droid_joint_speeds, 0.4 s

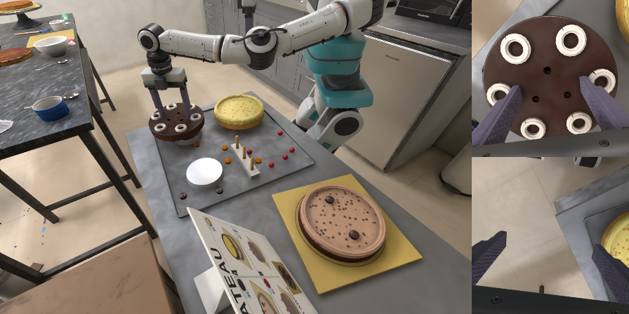R joints 95 16 -79 105 -82 100 -90, 373 -15 218, 0 0 -100, 0 100 0, 128. L joints 74 26 -54 40 -120 97 -83, 626 332 89, -1 -1 -100, -100 2 1, 87. Torso joints 354. Base. Camera 332 985 545, 9 -70 -71, -100 -8 -5

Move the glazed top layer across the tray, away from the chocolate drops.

[0.00, 0.00, 0.00, 0.00, 0.00, 0.00, 0.00, 0.00, 0.06, -0.13, -0.03, -0.19, -0.02, -0.04, -0.03, 0.30, 0.000, 0.000, 0.000, 0.000]
